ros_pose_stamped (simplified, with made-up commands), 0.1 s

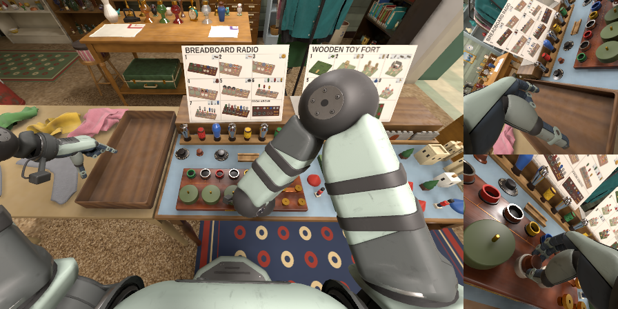R 387 -73 820, 2 1 -100, 97 -25 2, 19, tips 11 22 105, 21 54 106, 5 53 105, -9 37 47. L 402 387 976, 0 0 -100, -86 50 0, 61, tips 12 11 103, 13 -89 104, 5 -36 62, -9 -34 55. Base. Camera 126 2 1397, 59 1 -80, 2 -100 0
right_pose: {position: {x: 0.3872, y: -0.0731, z: 0.8198}, orientation: {x: 0.791, y: 0.611, z: 0.013, w: 0.001}}
right_gripper: {position: 0.0188}
right_thumb: {thumb_x: 0.0108, thumb_y: 0.0221, thumb_z: 0.1046}
right_index: {index_x: 0.0208, index_y: 0.0542, index_z: 0.1057}
right_middle: {middle_x: 0.0048, middle_y: 0.0529, middle_z: 0.1052}
right_ring: {ring_x: -0.0088, ring_y: 0.0366, ring_z: 0.0471}
left_pose: {position: {x: 0.4024, y: 0.3868, z: 0.9756}, orientation: {x: -0.498, y: 0.867, z: -0.002, w: 0.000}}
left_gripper: {position: 0.0609}
left_thumb: {thumb_x: 0.0123, thumb_y: 0.0108, thumb_z: 0.1031}
left_index: {index_x: 0.0126, index_y: -0.0889, index_z: 0.1038}
left_middle: {middle_x: 0.0049, middle_y: -0.0364, middle_z: 0.0622}
left_ring: {ring_x: -0.0087, ring_y: -0.0337, ring_z: 0.0549}
base: {forward: 0.0000, left: 0.0000, turn_left: 0.000}

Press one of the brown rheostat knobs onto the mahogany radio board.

right_pose: {position: {x: 0.3900, y: -0.0723, z: 0.8316}, orientation: {x: 0.783, y: 0.622, z: 0.013, w: 0.001}}
right_gripper: {position: 0.0183}
right_thumb: {thumb_x: 0.0106, thumb_y: 0.0235, thumb_z: 0.1040}
right_index: {index_x: 0.0207, index_y: 0.0552, index_z: 0.1047}
right_middle: {middle_x: 0.0048, middle_y: 0.0539, middle_z: 0.1042}
right_ring: {ring_x: -0.0088, ring_y: 0.0367, ring_z: 0.0471}
left_pose: {position: {x: 0.4023, y: 0.3868, z: 0.9752}, orientation: {x: -0.498, y: 0.867, z: -0.002, w: 0.001}}
left_gripper: {position: 0.0613}
left_thumb: {thumb_x: 0.0124, thumb_y: 0.0108, thumb_z: 0.1032}
left_index: {index_x: 0.0126, index_y: -0.0898, index_z: 0.1037}
left_middle: {middle_x: 0.0049, middle_y: -0.0364, middle_z: 0.0623}
left_ring: {ring_x: -0.0087, ring_y: -0.0337, ring_z: 0.0546}
base: {forward: 0.0000, left: 0.0001, turn_left: 0.000}
